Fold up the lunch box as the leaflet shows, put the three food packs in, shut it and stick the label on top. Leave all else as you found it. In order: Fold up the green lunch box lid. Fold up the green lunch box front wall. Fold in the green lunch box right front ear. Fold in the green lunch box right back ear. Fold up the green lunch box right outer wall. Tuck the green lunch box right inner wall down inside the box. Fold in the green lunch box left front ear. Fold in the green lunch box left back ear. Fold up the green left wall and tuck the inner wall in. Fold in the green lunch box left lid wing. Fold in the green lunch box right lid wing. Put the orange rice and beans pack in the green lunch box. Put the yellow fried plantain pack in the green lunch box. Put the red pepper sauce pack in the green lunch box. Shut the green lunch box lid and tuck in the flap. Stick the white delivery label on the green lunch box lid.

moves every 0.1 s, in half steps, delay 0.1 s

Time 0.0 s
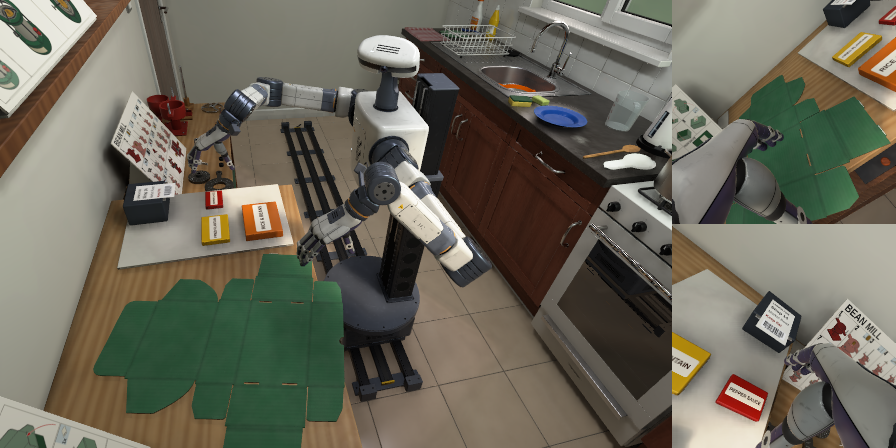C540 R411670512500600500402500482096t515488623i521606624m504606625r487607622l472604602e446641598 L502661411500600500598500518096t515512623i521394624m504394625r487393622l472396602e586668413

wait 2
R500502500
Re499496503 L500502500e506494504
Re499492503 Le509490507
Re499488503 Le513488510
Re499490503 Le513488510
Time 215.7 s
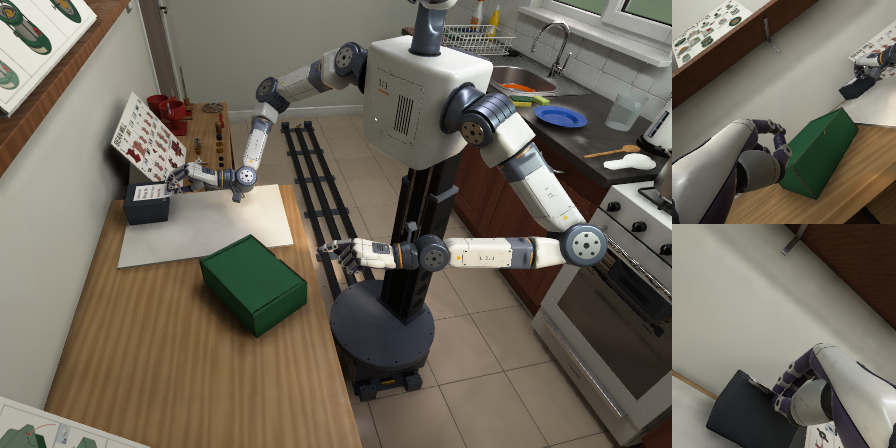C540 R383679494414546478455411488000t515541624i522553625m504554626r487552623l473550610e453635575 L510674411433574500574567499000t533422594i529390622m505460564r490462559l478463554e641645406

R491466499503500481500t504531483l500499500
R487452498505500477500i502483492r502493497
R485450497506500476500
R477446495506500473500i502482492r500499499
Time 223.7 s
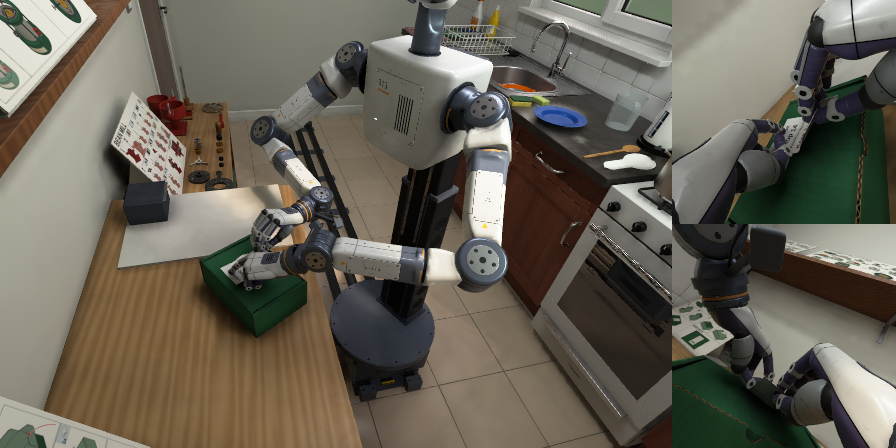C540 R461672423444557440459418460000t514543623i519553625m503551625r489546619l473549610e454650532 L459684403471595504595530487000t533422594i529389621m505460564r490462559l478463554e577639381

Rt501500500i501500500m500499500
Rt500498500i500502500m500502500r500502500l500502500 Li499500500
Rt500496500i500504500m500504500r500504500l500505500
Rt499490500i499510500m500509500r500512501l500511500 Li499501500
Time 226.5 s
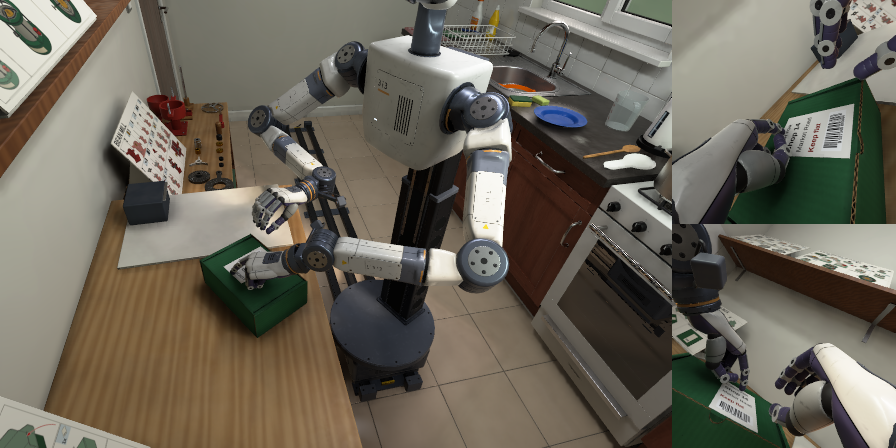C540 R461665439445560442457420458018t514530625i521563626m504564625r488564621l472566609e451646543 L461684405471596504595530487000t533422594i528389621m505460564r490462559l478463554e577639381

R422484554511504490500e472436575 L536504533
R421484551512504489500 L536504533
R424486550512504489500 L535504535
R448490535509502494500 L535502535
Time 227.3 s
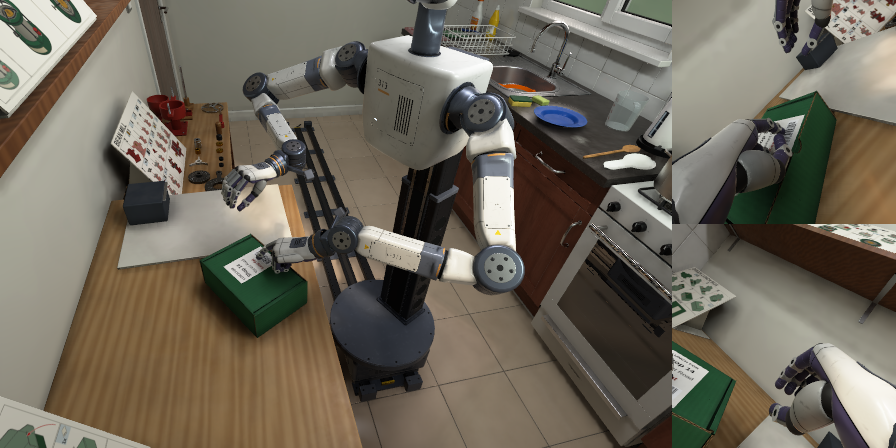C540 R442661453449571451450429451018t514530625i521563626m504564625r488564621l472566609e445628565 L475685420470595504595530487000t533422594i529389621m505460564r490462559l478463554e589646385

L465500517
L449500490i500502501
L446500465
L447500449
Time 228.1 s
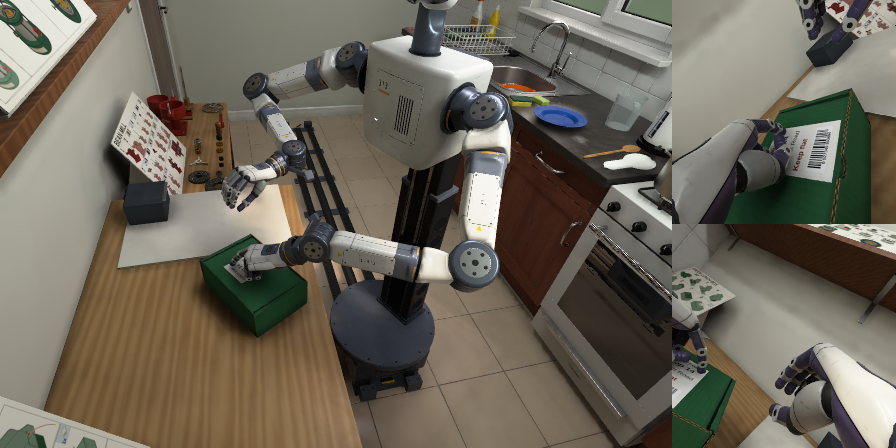C540 R441662454449570451450429451018t514530625i521563626m504564625r488564621l472566609e445629565 L456684408471595504595530487000t533422594i530390621m505460564r490462559l478463554e573642384

L521500447
L548502460
L556502480
L556502510
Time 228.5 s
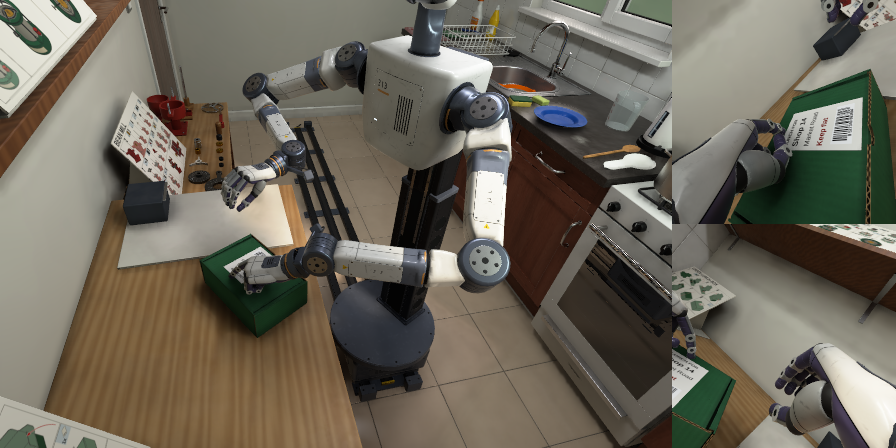C540 R441662453449571451450429451018t514530625i521563626m504564625r488564621l472566609e445628565 L462684400471595504595530487000t533422594i528389621m505460564r490462559l478463554e578639381

L554504535
L551504550
L553504554
L554504552
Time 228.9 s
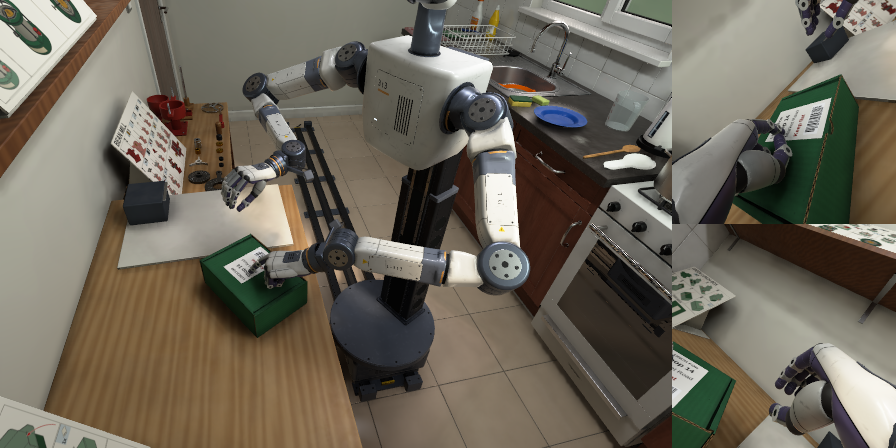C540 R441662453449571451450429451018t514530625i521563626m504564625r488564621l472566609e445628565 L472684407470595504595530487000t533422594i528390621m505460564r490462559l478463554e588641381

L551504550e538510508
L533502534i501503500
L513502516
L501502503
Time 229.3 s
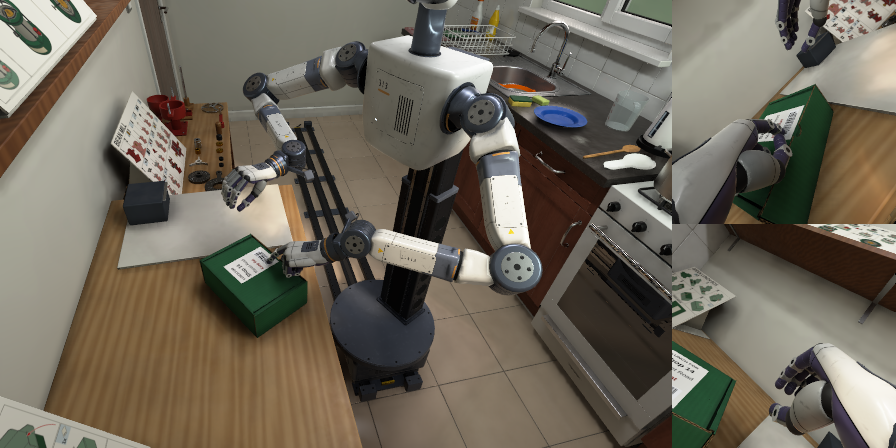C540 R441662454449570451450429451018t514530625i521563626m504564625r488564621l472566609e445628565 L481685415470595504595530487000t533422594i528390621m505460564r490462559l478463554e596643382

Li501503501
Li501504501
L500502507
L498502521i501504502
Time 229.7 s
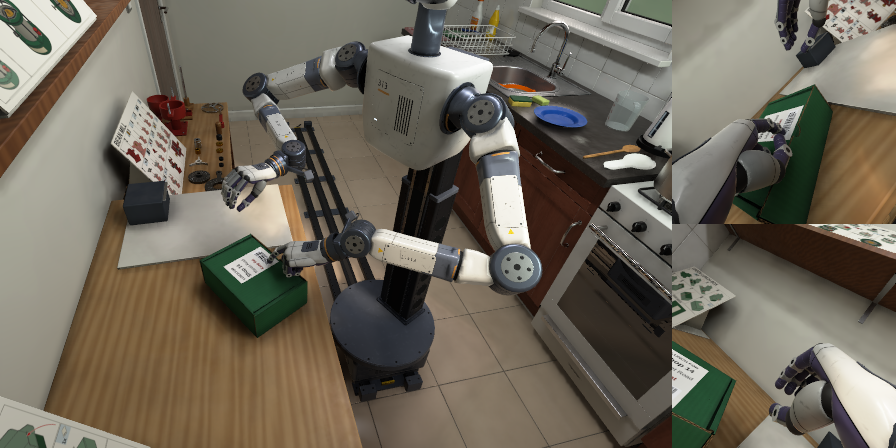C540 R441662453449571451450429451018t514530625i521563626m504564625r488564621l472566609e445628565 L481685415471595504595530487000t533422594i529391621m505460564r490462559l478463554e596643383

L491502532
L478502538
L468502539i500500501
L462504540i500499500
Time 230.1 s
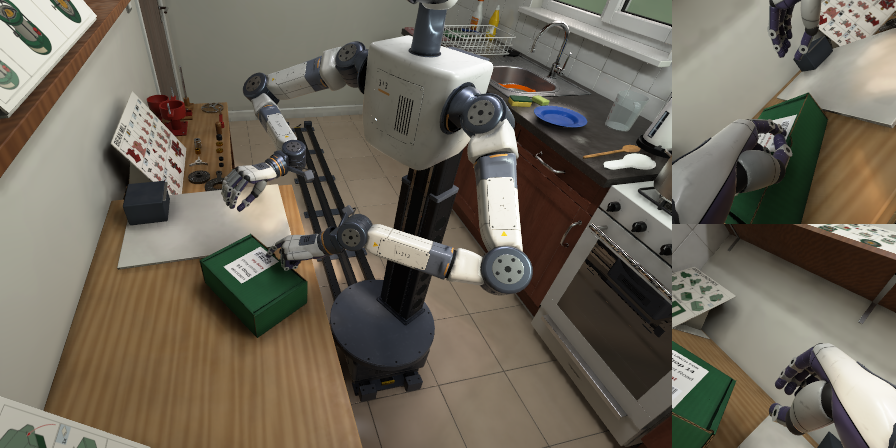C540 R441662453449570451450429451018t514530625i521563626m504564625r488564621l472566609e445629565 L477684422470595504595530487000t533422594i529393622m505460564r490462559l478463554e591648386

L466504533i500499500
L481502518
Li501499500
Li501499499
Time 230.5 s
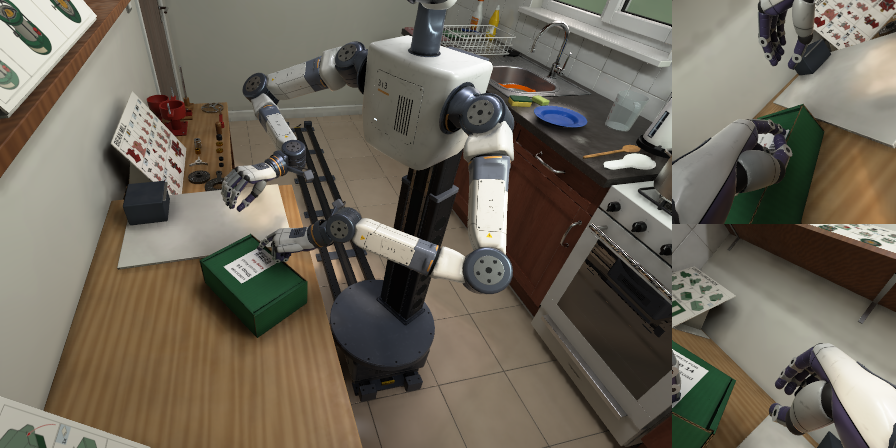C540 R441662454449571451449429451018t514530625i521563626m504564625r488564621l472566609e445629565 L473685427471595504595530487000t533422594i529391622m505460564r490462559l478463554e586650388

L500502500
Li500499499
Li500501500
Rt501490500i500510500m500509500r500510500l500509500 L503488499
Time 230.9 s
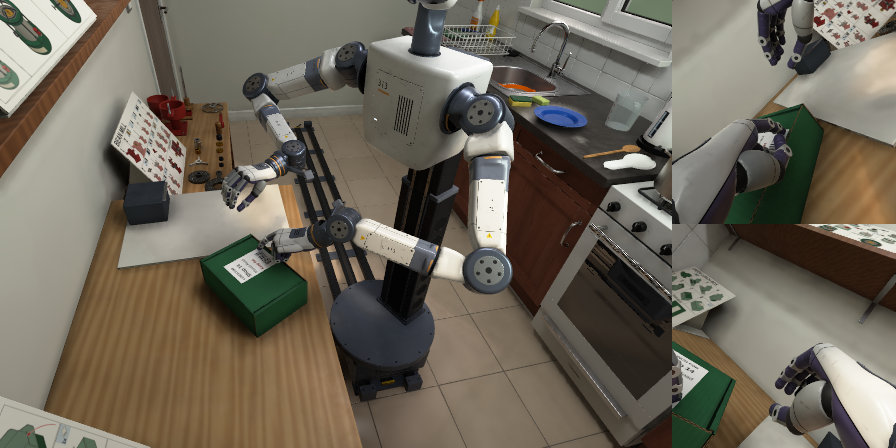C540 R441662453449571451450429451018t514530625i521563626m504564625r488564621l472566609e445629565 L473685427471596504595530487000t533422594i529389621m505460564r490462559l478463554e586650388

Rt501479500i500521500m500521500r500519501l500521500 L509462494499500504500i499501501
Ri500520500r500517501l499519500 L525446480500500507500
Rr500513500l501512499 L552446460502498508500
Rl501503499 L575456444502498508500
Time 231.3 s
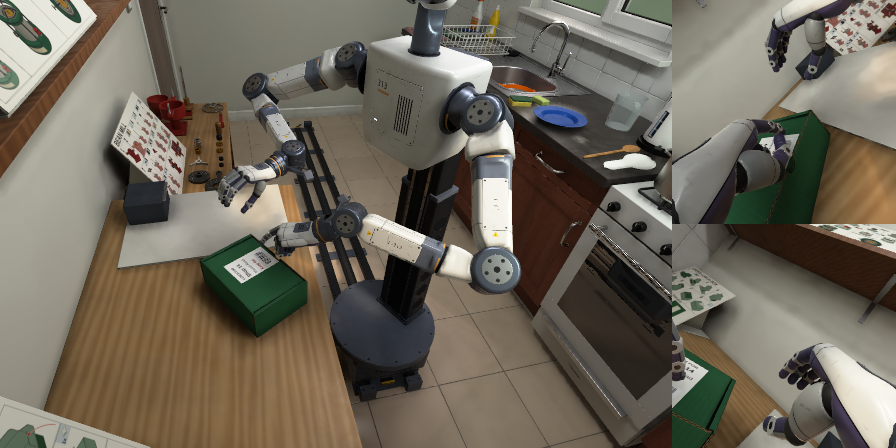C540 R441662454449571451449429451056t515512625i521582626m503583625r488581622l472585610e445628565 L476677424468595504594532487000t533422594i529390622m505460564r490462559l478463554e588648386

L589466434502498508500
L593472432500498507500
L592474433500498507500
L592474433501498506500
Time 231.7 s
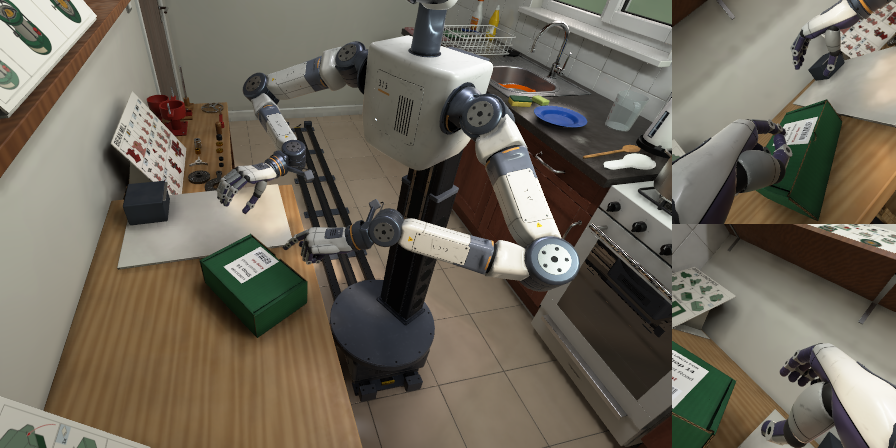C540 R441662453449570451450429451060t515509625i521584626m503585625r487585622l473587609e445628565 L494670411462593504592538489000t533422594i528390622m505460564r490462559l478463554e610636380

L593474432503498507500
L575480444501498506500
L541490470
hold
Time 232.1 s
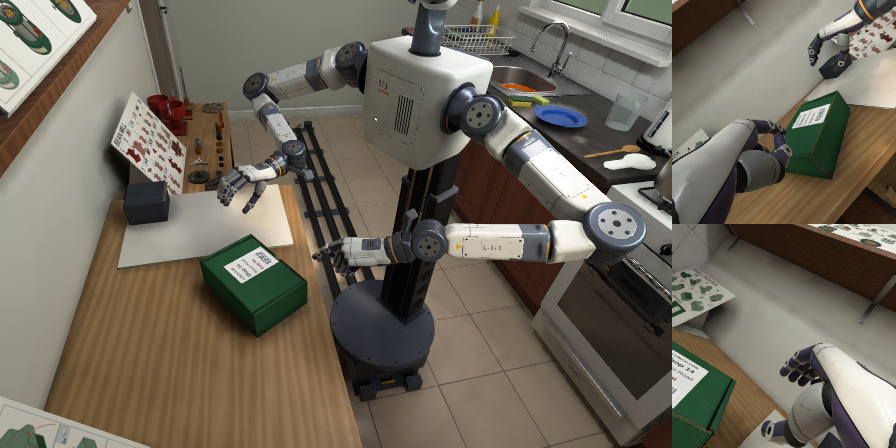C540 R441661453449570451450429451060t515509625i521584626m503585625r487585622l473587609e445628565 L511665399458591504590542491000t533422594i528390622m505460564r490462559l478463554e632613380

L496500499500500500500
hold
L500500500
hold
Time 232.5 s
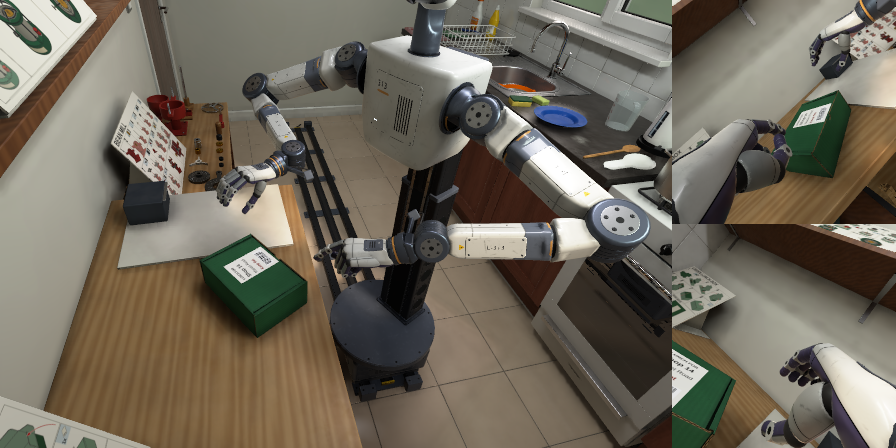C540 R441662453449571451449429451060t515509625i521584626m503585625r487585622l473587609e445628565 L510665398458591504590542491000t533422594i528390622m505460564r490462559l478463554e631613380

hold
L500502500
hold
hold
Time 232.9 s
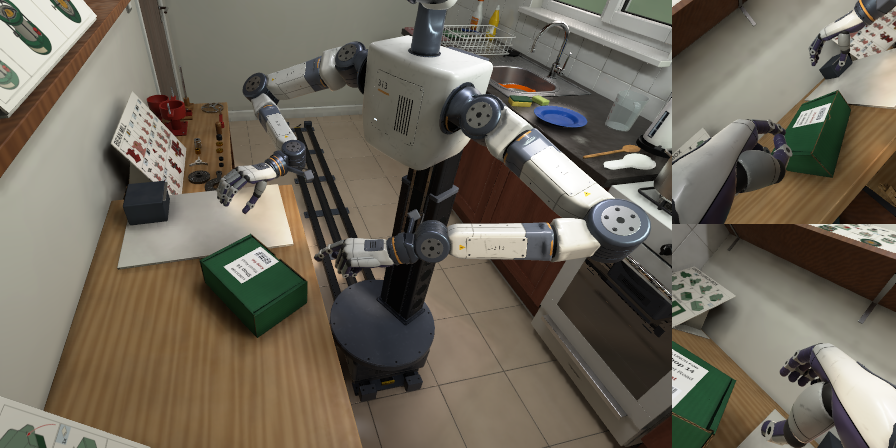C540 R441662453449571451449429451060t515509625i521584626m503585625r487585622l473587609e445629565 L511665399458591504590542491000t533422594i528390622m505460564r490462559l478463554e631613380

L503500499
hold
hold
hold
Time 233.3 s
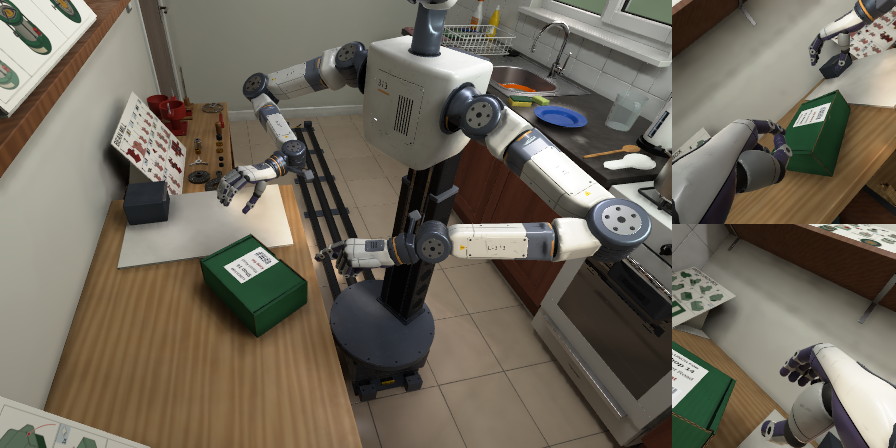C540 R441662453449571451450429451060t515509625i521584626m503585625r487585622l473587609e445629565 L511665398458591504590542491000t533422594i528390622m505460564r490462559l478463554e632613380

hold
hold
hold
hold
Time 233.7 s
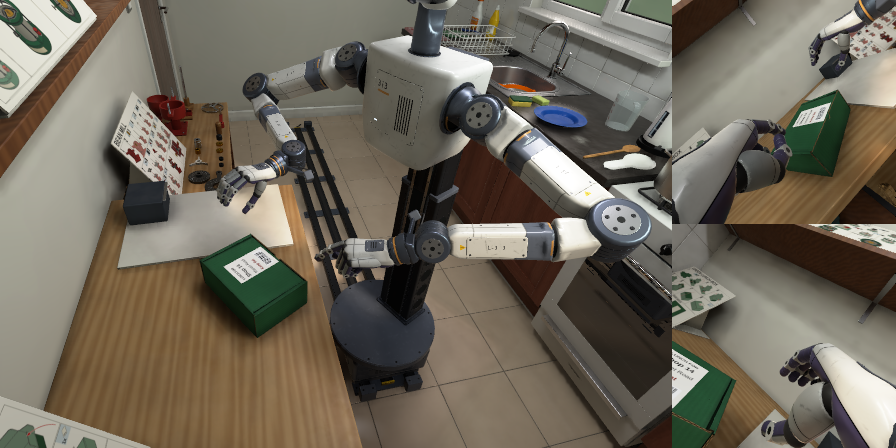C540 R441662453449571451450429451060t515509625i521584626m503585625r487585622l473587609e445629565 L511665398458591504590542491000t533422594i528390622m505460564r490462559l478463554e632613380

hold
hold
hold
hold
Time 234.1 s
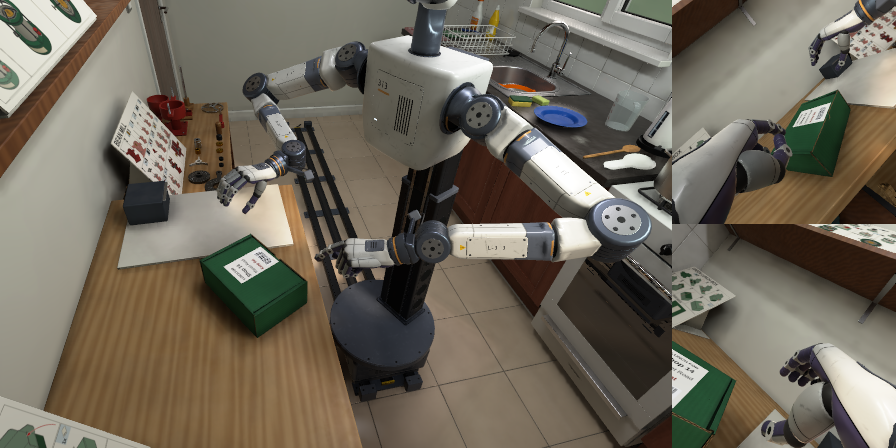C540 R441662453449571451450429451060t515509625i521584626m503585625r487585622l473587609e445629565 L511665398458591504590542491000t533422594i528390622m505460564r490462559l478463554e632613380

done
